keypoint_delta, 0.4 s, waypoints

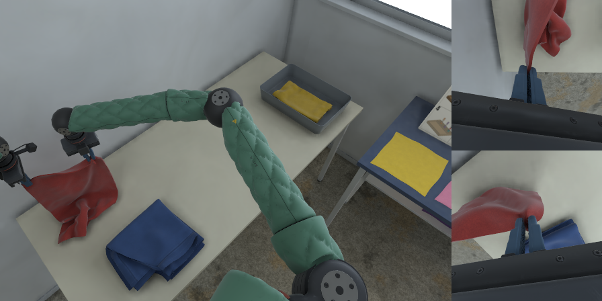R -510 932 652, -3 100 4, 88 0 48, 7. L -703 933 545, -2 100 4, 52 5 -85, 3. Base. Camera 1219, 0 81 59, 100 1 0

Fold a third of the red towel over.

R529443516499499508490499505 L531441511494501510498500502 B500500500
